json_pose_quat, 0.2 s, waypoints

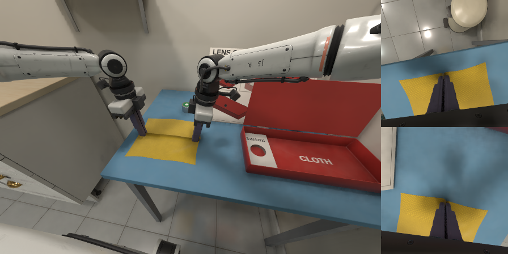R 479 74 15, -2 14 -99, -99 -15 0, 2. L 461 288 14, 0 -7 -100, 100 1 0, 2. Base. Camera 150 18 380, 71 16 -68, 22 -97 0
{"right": {"position": [0.479, 0.074, 0.015], "rotation": [0.047, -0.757, 0.649, 0.054], "gripper": 0.002}, "left": {"position": [0.461, 0.288, 0.014], "rotation": [0.025, 0.702, 0.712, -0.022], "gripper": 0.002}, "base": [0.000, 0.000, 0.000]}

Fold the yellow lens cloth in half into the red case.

{"right": {"position": [0.480, 0.073, 0.016], "rotation": [0.046, -0.758, 0.649, 0.052], "gripper": 0.001}, "left": {"position": [0.461, 0.289, 0.015], "rotation": [0.024, 0.702, 0.711, -0.022], "gripper": 0.000}}
